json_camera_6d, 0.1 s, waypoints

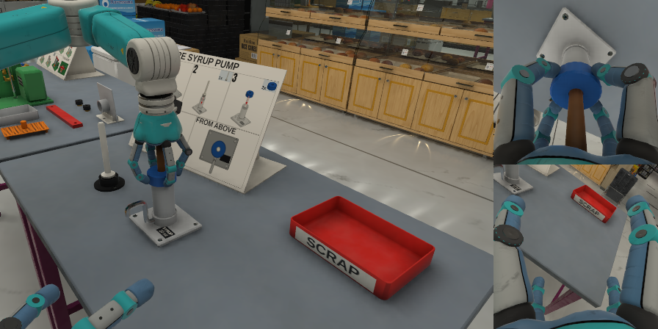R -112 151 291, 43 -9 90, 76 56 -31, 126, tips 0 -73 123, 72 0 123, 0 72 123, -72 0 123. L -161 19 709, -4 90 44, 84 -21 50, 46, tips 0 31 122, 31 0 122, 0 -28 122, -29 0 122. Base. Camera 453, 4 -89 -45
{"right": {"position": [-0.112, 0.151, 0.291], "rotation": [0.478, -0.820, -0.315, 0.764, 0.565, -0.311], "gripper": 0.126, "thumb": [0.000, -0.073, 0.123], "index": [0.072, 0.000, 0.123], "middle": [0.000, 0.072, 0.123], "ring": [-0.072, 0.000, 0.123]}, "left": {"position": [-0.161, 0.019, 0.709], "rotation": [-0.545, -0.392, 0.741, 0.838, -0.213, 0.503], "gripper": 0.046, "thumb": [0.000, 0.031, 0.122], "index": [0.031, 0.000, 0.122], "middle": [0.000, -0.028, 0.122], "ring": [-0.029, 0.000, 0.122]}, "base": [0.000, 0.000, 0.000]}

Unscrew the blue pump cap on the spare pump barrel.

{"right": {"position": [-0.112, 0.151, 0.291], "rotation": [0.477, -0.820, -0.315, 0.765, 0.564, -0.311], "gripper": 0.126, "thumb": [0.000, -0.073, 0.123], "index": [0.072, 0.000, 0.123], "middle": [0.000, 0.072, 0.123], "ring": [-0.072, 0.000, 0.123]}, "left": {"position": [-0.160, 0.018, 0.709], "rotation": [-0.963, -0.154, 0.219, 0.265, -0.421, 0.867], "gripper": 0.031, "thumb": [0.000, -0.001, 0.104], "index": [-0.015, 0.000, 0.091], "middle": [0.000, 0.014, 0.092], "ring": [0.014, 0.000, 0.092]}, "base": [-0.001, 0.000, 0.001]}
